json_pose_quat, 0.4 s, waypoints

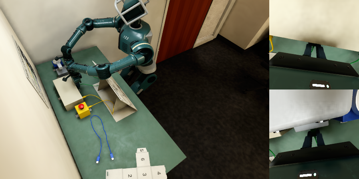R 596 -81 49, 11 4 -99, 26 -96 0, 16. L 547 115 48, 1 -1 -100, 25 -97 1, 16. Base. Camera 427 1046 1089, -24 -57 -79, -95 32 6
{"right": {"position": [0.596, -0.081, 0.049], "rotation": [0.010, -0.989, -0.132, -0.059], "gripper": 0.016}, "left": {"position": [0.547, 0.115, 0.048], "rotation": [0.006, 0.992, 0.128, 0.003], "gripper": 0.016}, "base": [0.000, 0.000, 0.000]}

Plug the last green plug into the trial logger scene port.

{"right": {"position": [0.605, -0.078, 0.048], "rotation": [0.013, -0.989, -0.131, -0.061], "gripper": 0.000}, "left": {"position": [0.545, 0.115, 0.048], "rotation": [0.004, 0.992, 0.128, 0.002], "gripper": 0.000}}
